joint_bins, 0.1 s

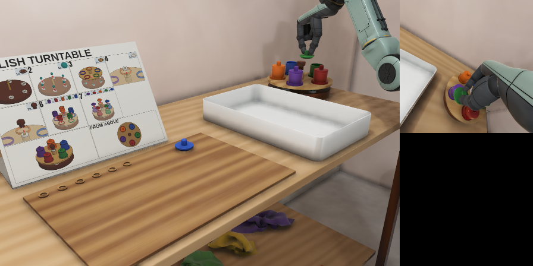R joints 23 21 119 8 -104 -8, 596 -170 999, -1 1 -100, 98 -19 -1, 2, tips 20 40 149, 21 71 151, 8 53 81, -13 50 71. Torso joints 645. Base. Camera -123 1044 1245, 67 -64 -38, -69 -72 -1

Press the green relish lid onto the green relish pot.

134 133 118 127 133 130 0 128 128 128 128 128 128 128 128 128 128 128 128 128 128 128 128
